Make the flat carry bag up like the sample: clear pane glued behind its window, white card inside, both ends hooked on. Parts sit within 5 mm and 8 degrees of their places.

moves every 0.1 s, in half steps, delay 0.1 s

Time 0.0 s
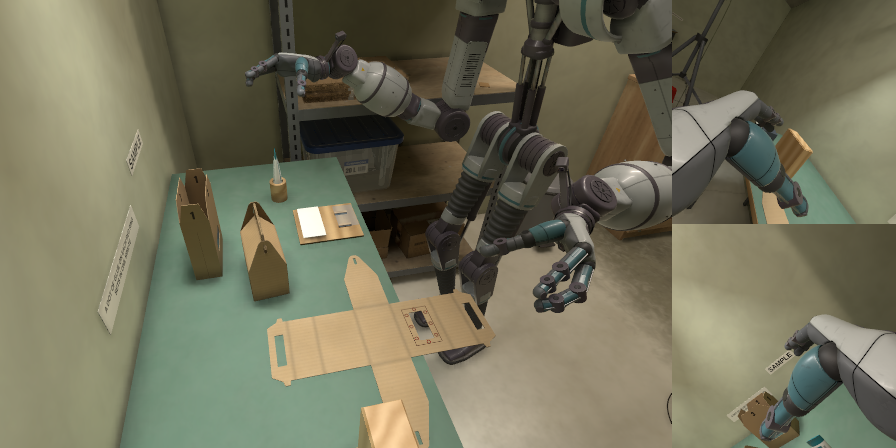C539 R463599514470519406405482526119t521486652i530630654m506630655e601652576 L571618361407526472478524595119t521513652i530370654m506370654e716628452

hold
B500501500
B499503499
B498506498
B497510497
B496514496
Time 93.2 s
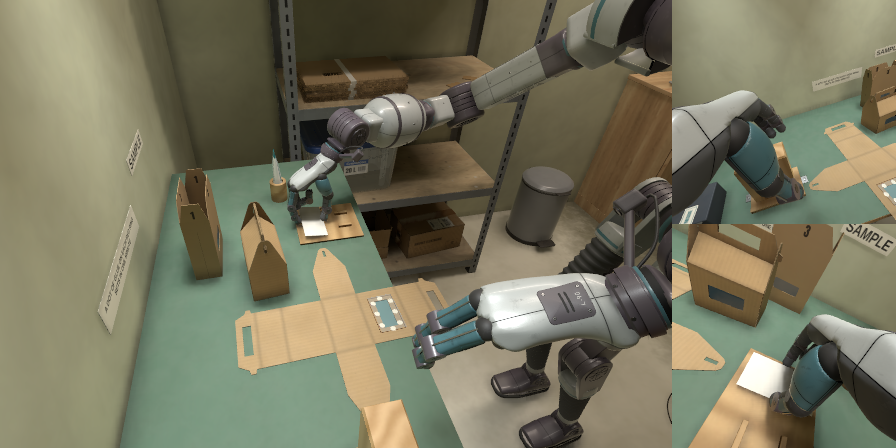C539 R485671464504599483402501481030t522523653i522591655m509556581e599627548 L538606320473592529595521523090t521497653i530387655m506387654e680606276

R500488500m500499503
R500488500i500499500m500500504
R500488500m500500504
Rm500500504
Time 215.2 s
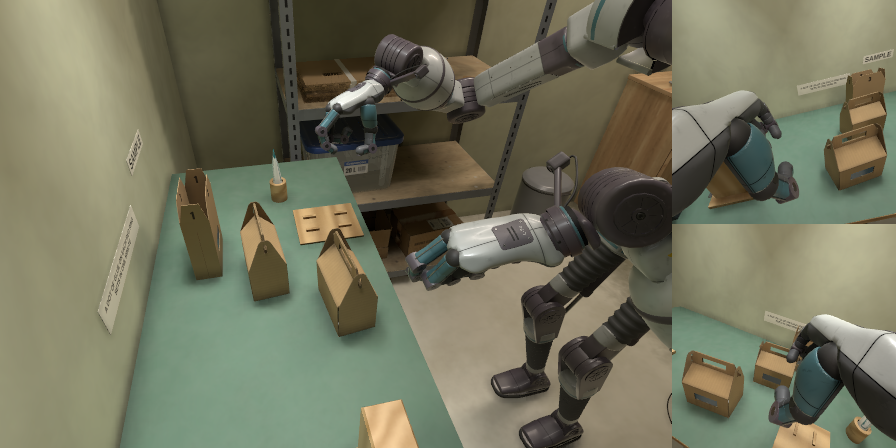C539 R506613443490590457408475469027t524525633i525591636m508554593e602625552 L537613353465590528591526532027t524474633i525409635m509445593e666634299

hold
hold
hold
hold
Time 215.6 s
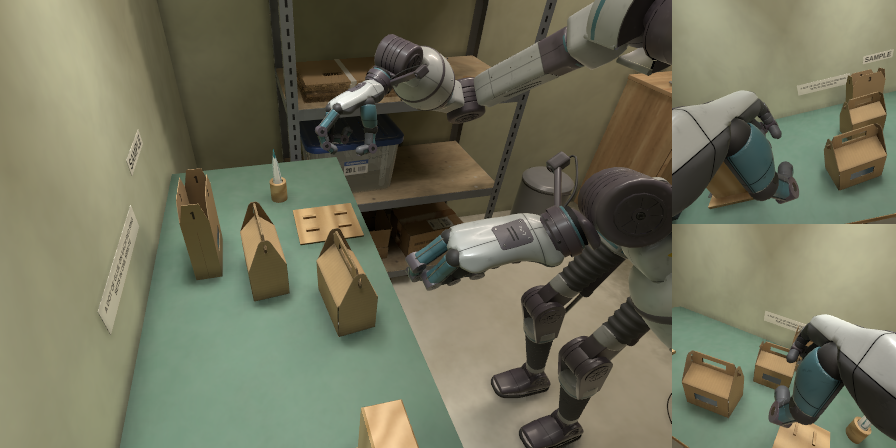C539 R506613443490590457408475469027t524525633i525591636m508554593e602625552 L537613353465590528591526532027t524474633i525409635m509445593e666634299

done
